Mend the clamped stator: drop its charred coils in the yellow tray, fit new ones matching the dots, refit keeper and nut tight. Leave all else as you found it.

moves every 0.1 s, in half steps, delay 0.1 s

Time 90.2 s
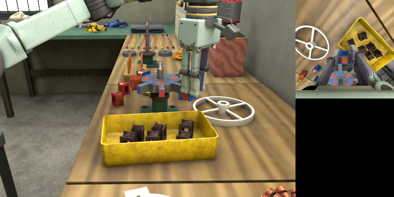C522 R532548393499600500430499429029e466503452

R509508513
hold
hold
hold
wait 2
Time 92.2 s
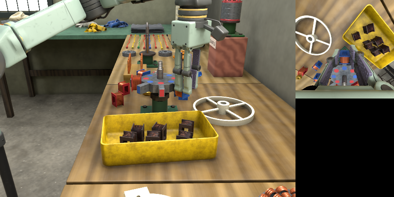C522 R527549401500600500430500428029e460504459

hold
hold
R498500501499500502512
hold
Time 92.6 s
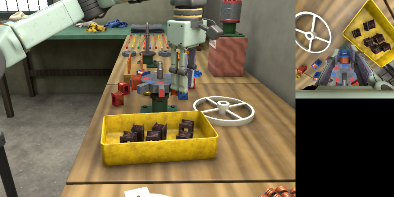C522 R526549403500600500430500428029e458504461

R498500501
hold
R500498500
R500486500
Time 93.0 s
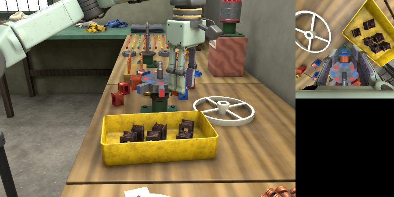C522 R525549403500600500430500428041e458504461

R500470500
R501450504
R503440511500500500505
R509450536
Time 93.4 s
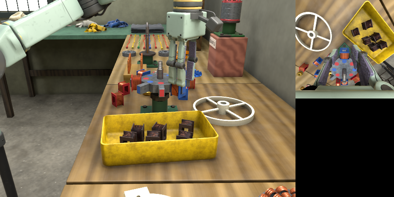C522 R525543403500600500430500428041e458501460

R516472562500504500500
R522488587502506501500
R524496595502508501500
R521504601500508500500
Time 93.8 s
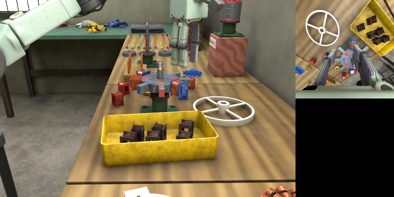C522 R528536415500600500429500430046e455500462

R514512601500508500500
R504524600501506498500
R495534596502506499500
R486546590502508501500
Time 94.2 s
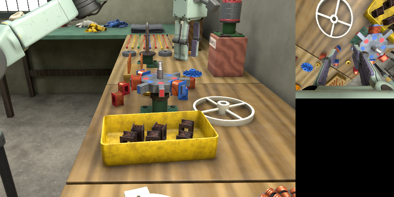C522 R531538436500600499425499434046e451503467

R478554583500508500500
R470562575500508500500
R465564567500508500500
R469556554500506500500
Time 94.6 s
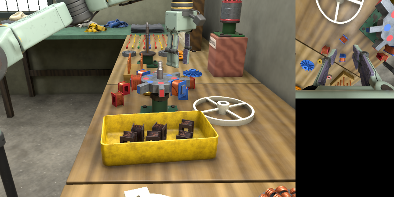C522 R527550455500600500421500438046e442510475

R474548545500504500500
R482532530
R489520518502502501500
R495510509
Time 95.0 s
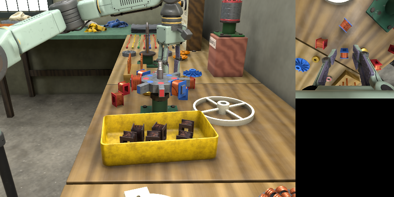C522 R521560464500600499419500441046e434516481

hold
hold
hold
hold
R500514500
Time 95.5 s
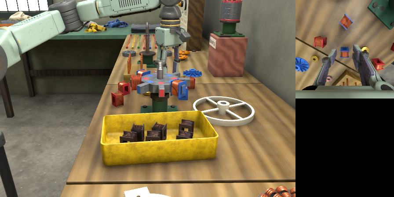C522 R521561465500600500419500442046e433516481

R500530500
R500540500
R500542500
R500538500
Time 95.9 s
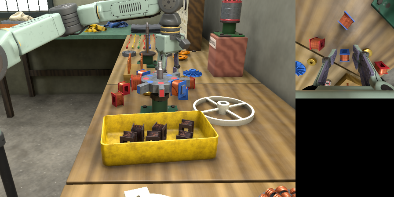C522 R521567465500600500419500442046e433519482

R500528500
R498514499
hold
hold
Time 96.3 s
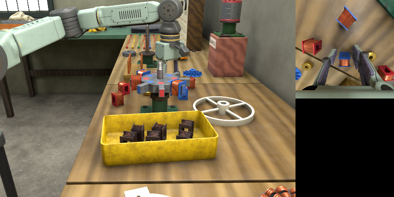C522 R521572465500600500419500442046e433522482

R500500500500500500474
hold
hold
hold
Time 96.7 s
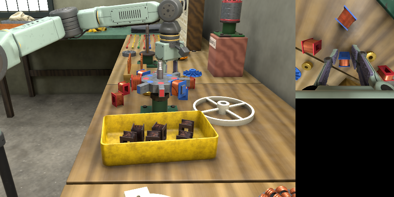C522 R521572465500600500419500442035e433522482

hold
hold
hold
hold
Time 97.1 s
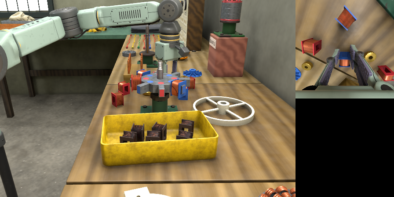C522 R521572465500600500419500442029e433522482

R500484500
R499466496500502500500
R490444477500512500500
R481430456500524500500
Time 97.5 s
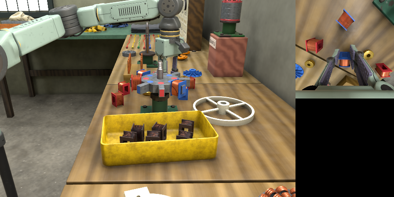C522 R520568465500600500418500443029e433520482

R474422441500530500500e490446491
R471422436500532500500e489436487
R471420432499534502500e492442485
R471420430498536501500
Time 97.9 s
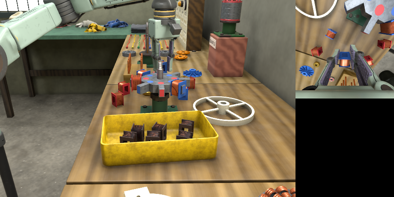C522 R515551452501600501407501462029e431510480

R471418430498536501500
R471420432499534502500
R469420430499536502500
R470426428500536500500
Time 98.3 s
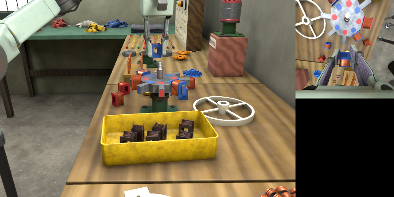C522 R508534437500600501401500487029e431501477

R467432423500536500500
R465440416499534502500
R462454411499534502500
R459470406499536502500
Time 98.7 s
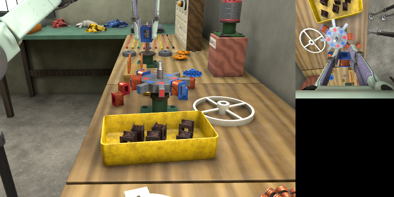C522 R501520420500600501401500514029e435494472

R459494406498536501500
R460520409498534501500
R467554423498534499500e529516493
R478582444500534500500e526534505
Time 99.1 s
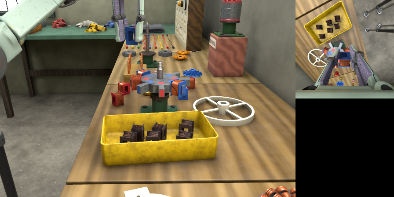C522 R492521401500600501408500539029e441492468

R487600470498534501500e525554513
R495604486498534501500e520562520
R497594495498530499500
R499576498500526500500
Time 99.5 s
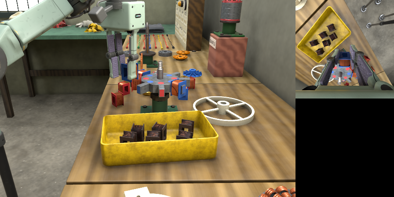C522 R490542395500600500420500561029e446502470

R500554500500518500500
R500534500500510500500
R499514502500504500500
hold
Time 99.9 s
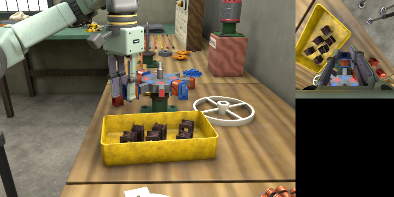C522 R490552395500600500428500569029e447510472

R500500500
hold
R502498501
R507498506500498500500
R510500511500496500500
R511500511
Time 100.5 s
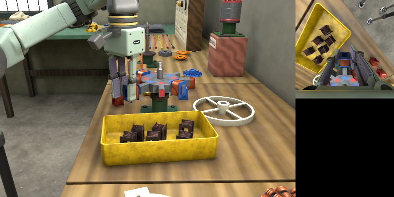C522 R490552395500600500428500569029e447510472

R513500512
R513500514
R514500516
R518498519e491494504
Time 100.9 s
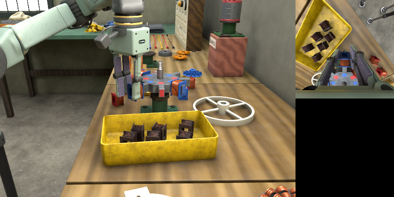C522 R493552398500600500427500568029e447511473

R520500520e487484503
R516500517e487480501
R515500514501500498500e487482501
Re492488500
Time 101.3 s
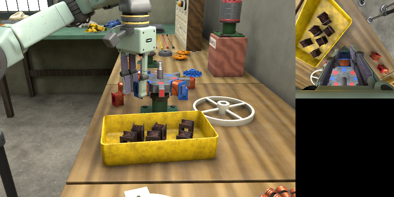C522 R497552402499600500427500568029e445509473

hold
hold
R501500502500500500512
hold
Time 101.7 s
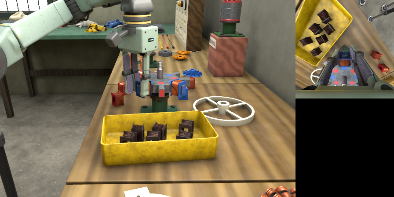C522 R497552402500600500427500568029e444507473

hold
R500500500
hold
hold
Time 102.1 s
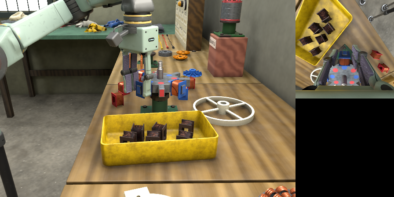C522 R498552403500600500427500568041e444507474

R500492500
R500478500
R498464499
R496452501
R484456504500502500505
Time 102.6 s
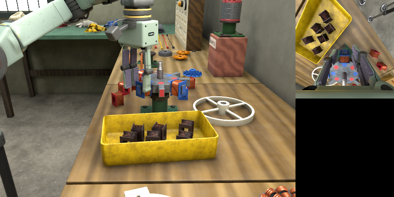C522 R497548403500600500427500568041e443505473

R466474512500504500500
R448498523500508500500
R431514540500512500500
R431526556500514500500e414518541
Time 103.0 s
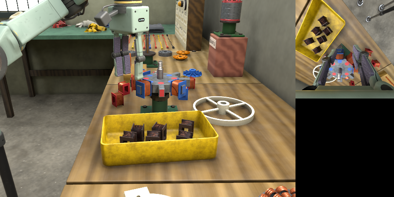C522 R491542405500600500429500571046e438504475

R443538567501514502500e402514540
R456548573501514502500e401510531
R472554575499514502500e406516525
R482552574500512500500e424530521
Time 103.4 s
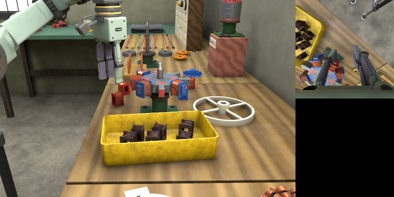C522 R479550418500600500437500578046e419508483

R490544561500510500500e450540516
R494534546502508501500
R496522530502506501500
R498510516
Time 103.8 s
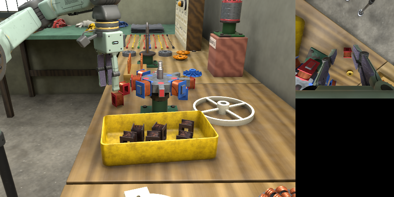C522 R476559432500600500443500582046e406515487

R498504508
R499502502
hold
hold
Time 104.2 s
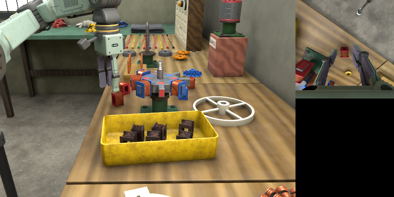C522 R475561434500600500444500583046e404517488

hold
R500514500
R501530498500498500500
R501542498
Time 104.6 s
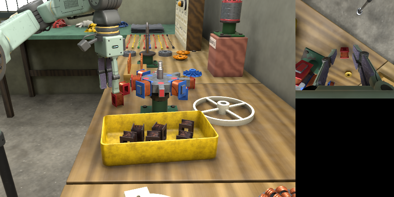C522 R475563434500600500444500583046e405517488

R502542501
R500538500
R500526500
R500514500
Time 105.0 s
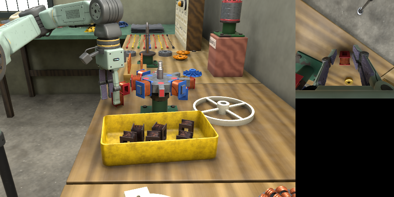C522 R475571434500600500443500582046e405521488

hold
hold
R500500500500500500474
hold
hold
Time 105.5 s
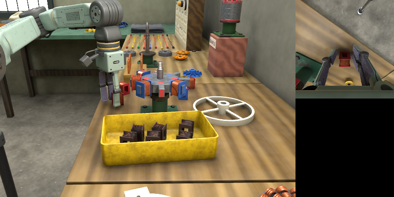C522 R475572434500600500443500582046e404522489

hold
hold
hold
hold
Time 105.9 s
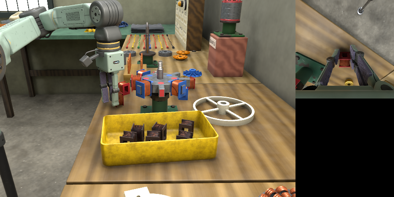C522 R475572434500600500443500582030e404522489

hold
hold
hold
R501484498
R500470494500498500500
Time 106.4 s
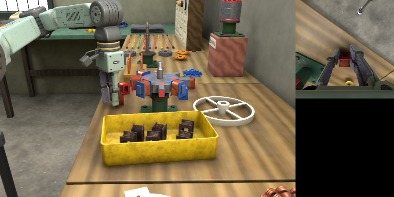C522 R475572434500600500443500582029e404522489

R492460475500490500500
R484458452500482500500
R479456430500474500500
R477456415499468502500e538436481
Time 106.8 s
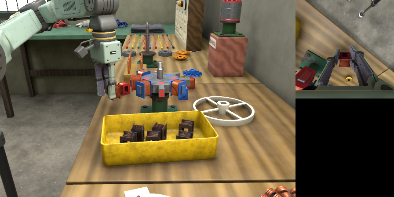C522 R473564427500600501436500577029e407517487

R482458406498464501500e547426471
R489460404498464499500e557430466
R505468404498464499500e584458465
R521474404498464499500e610484461
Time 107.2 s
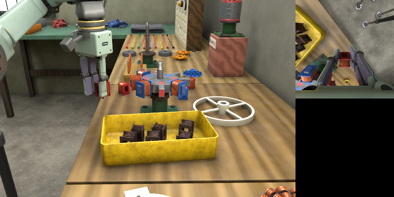C522 R470555407501600501418500558029e417502482

R546486413498464501500e618498455
R567494427498464499500e614512452
R587500447498464499500e594506451
R599502464501464498500e571494453
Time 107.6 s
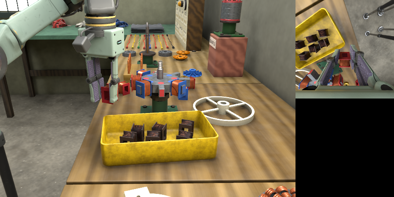C522 R481552390499600500406499535029e440500472

R603500480501464498500e560506460
R602500492501466498500e556524467
R589502499499470498500e542518474
R576500504501476498500e529506477
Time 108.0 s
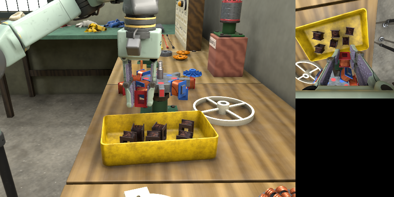C522 R502552386499600500401499510029e455502463

R553500504501482498500
R534500505501490498500
R518500503
R506500502501498498500
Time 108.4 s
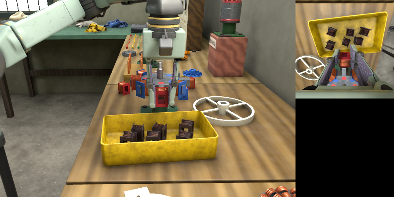C522 R512552386499600500400499499029e460503459

hold
R499500502
hold
hold
R500500508
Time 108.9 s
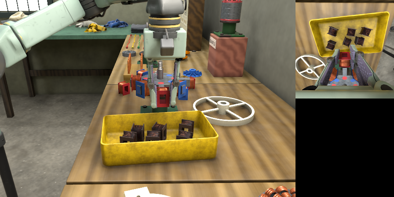C522 R512552386500600500400500498029e460503459

R498500514
R500500516
R500500516
R499500518
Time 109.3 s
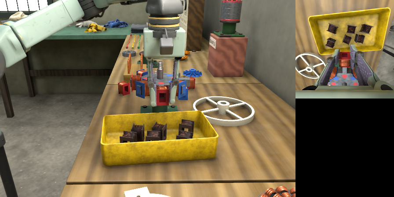C522 R512552389500600500400500498029e459503460

R498500522
R500500525
R499500527
R500498525
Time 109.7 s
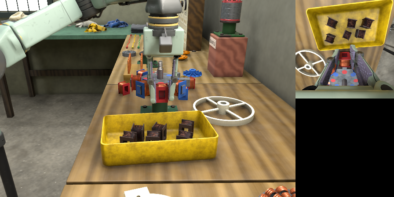C522 R512552394500600500400500498029e456504463

R501498519
R501500511
hold
hold
R499502504500500500512
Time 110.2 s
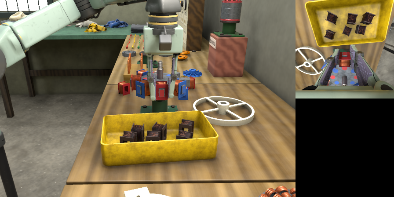C522 R512552397500600500400500498029e454504465

hold
hold
hold
R501492498
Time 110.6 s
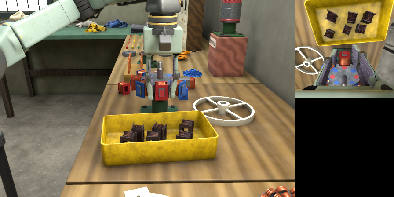C522 R512552397500600500400500498041e454504466

R501478498
R498456501
R495438505
R481438518500494500505
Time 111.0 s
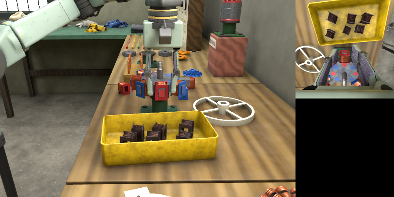C522 R511548397500600500400500498041e453502465

R457450536500486500500
R441468557500478500500
R431482571500474500500
R436496578499472502500
